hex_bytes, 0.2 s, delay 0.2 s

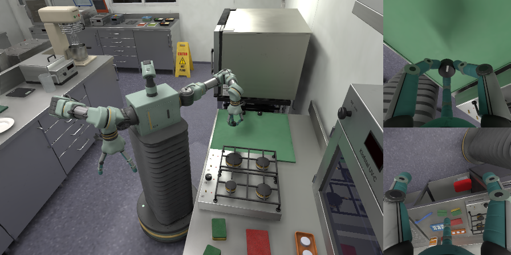R -344 728 736, 0 100 0, 84 0 54, 142, tips 0 -82 147, 71 41 147, -71 41 147. L 238 958 1316, 1 100 0, 93 -1 -37, 28, tips 0 22 145, 20 -11 145, -18 -11 145. Base. Camera 1080, -3 60 80, 100 5 0

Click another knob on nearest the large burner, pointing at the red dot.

8008008008008008000008008008008008008008008008005D782779A7F47F69BAE83800800800800800800800800800800800800
